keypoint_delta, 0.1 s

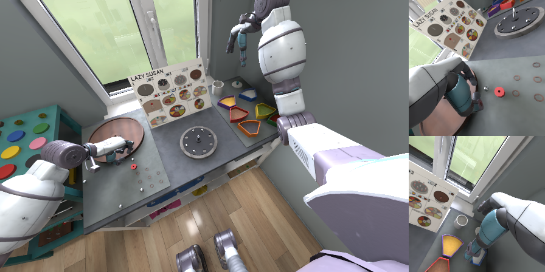R 160 349 715, 1 100 0, -37 1 93, 119, tips 21 -14 152, 30 130 154, 6 130 155. L -395 628 295, -1 100 -1, -39 -1 -92, 10, tips 24 -36 134, 26 -80 136, 9 -54 92. Base. Head -22 56. Camera 673, 0 83 55, 100 0 0

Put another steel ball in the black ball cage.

Rt500500500 L506505499498500496502500504t500501500i500500500m500500500 B500500500 E501500
